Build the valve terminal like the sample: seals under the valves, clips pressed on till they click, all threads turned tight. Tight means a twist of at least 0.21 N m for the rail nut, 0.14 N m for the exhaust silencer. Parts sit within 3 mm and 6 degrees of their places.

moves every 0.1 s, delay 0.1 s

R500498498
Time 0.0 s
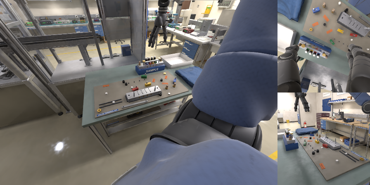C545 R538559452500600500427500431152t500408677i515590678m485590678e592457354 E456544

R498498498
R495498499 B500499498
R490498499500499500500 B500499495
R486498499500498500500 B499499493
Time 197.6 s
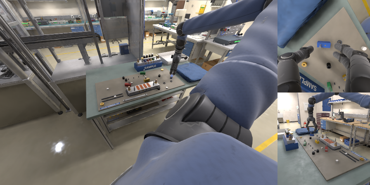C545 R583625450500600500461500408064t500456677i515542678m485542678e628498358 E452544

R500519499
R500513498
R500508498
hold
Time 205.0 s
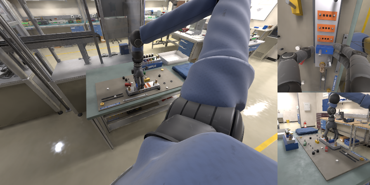C545 R497628401500600500538500407059t500460676i515541678m485542678e593494383 E452544

Rm500499500
Rt500499500
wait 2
R500492498t500498500i500501500m500501500
R499484499500502500500
R495473501500511500500
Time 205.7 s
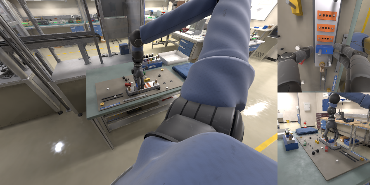C545 R497628401500600500538500407062t500458676i515542678m485542678e593493383 E452544

R491468505500523500500
R486474507500535500500
R483484509500544500500
R482494511500548500500
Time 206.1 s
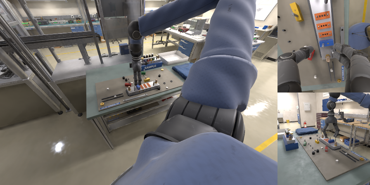C545 R494616403500600500508500400064t500456676i515542678m485543678e592489381 E452544

R482499511500548500500
R483503511500548500500
R483505510500548500500
R482506510501548500500
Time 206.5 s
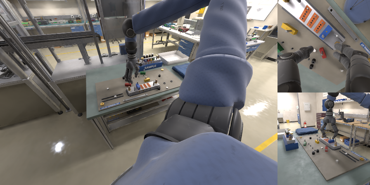C545 R486616408501600500441500419064t500456676i515542678m485543678e583488384 E452544

R482506510501548500500
R483506509501546501500
R484506509501543501500
R487504507500535501500
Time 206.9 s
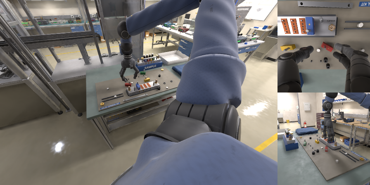C545 R479619413501600500403501476064t500456676i515542678m485543678e575490388 E452544

R491502504500524501500
R495500501501513500500
hold
hold
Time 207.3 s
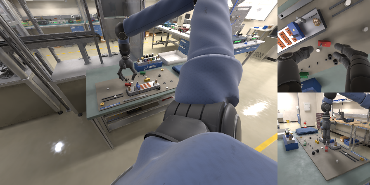C545 R475621416501600500401501514064t500456676i515542678m485543678e571491390 E452544

hold
hold
R500499499
hold
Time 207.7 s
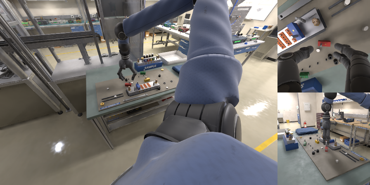C545 R474621416501600500401501515064t500456676i515542678m485543678e571491391 E452544

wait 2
R500504498500500501500
R500510498
R501518498
R500523498e496515508
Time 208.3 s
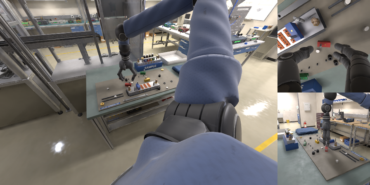C545 R474623416500600500401500515064t500456676i515542678m485543678e571492391 E452544

R500523498e496515508
R500519498e496513507
R500512499e497510505
R500508499
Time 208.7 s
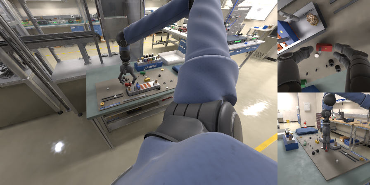C545 R474633415500600500401500515064t500456676i515542678m485543678e569497394 E452544

R500503498
hold
hold
hold
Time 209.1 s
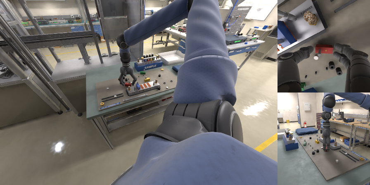C545 R474635415500600500401500515064t500456676i515542678m485543678e569498395 E452544

Rt500508500i500492500m500492500
Rt500502500i500498500m500498500
Rt500508499i500493499m500493499
Rt500504500i500495500m500495500
hold
Ri500498500m500498500
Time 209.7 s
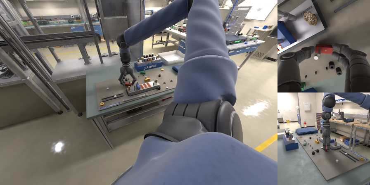C545 R474635415500600500401500515052t500462676i515537678m485537678e569498395 E452544

Rt500510498i500493498m500493498
Rt500518496i500487497m500487497
Rt500519495i500486497m500486497
Rt500520495i500485497m500484497
Ri500484496
hold
Rm500484496
R500495499500499500500
R501488499500498500500
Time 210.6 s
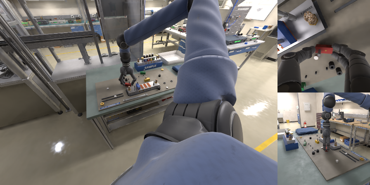C545 R474635415500600500401500515049t500464676i515535678m485536678e569498395 E452544

R506479496500488500500
R515471493500472500500
R521468490500459500500
R524469490500454500500
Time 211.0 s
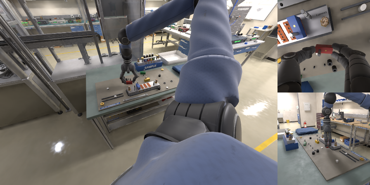C545 R479626414499600500401499487049t500464676i515535678m485536678e574494391 E452544

R523471490500453499500e526491486
R523472490500453499500
R523473490500452499500i500485497
R524476489500452499500
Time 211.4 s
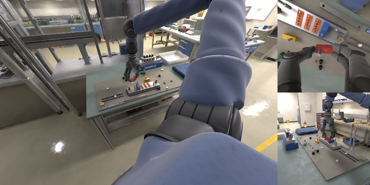C545 R488615410499600500432499427049t500464676i515535678m485536678e586490385 E452544

R524478489500453499500
R524486490500453499500e515484481
R524497490500453499500e511481481
R522509490500457499500
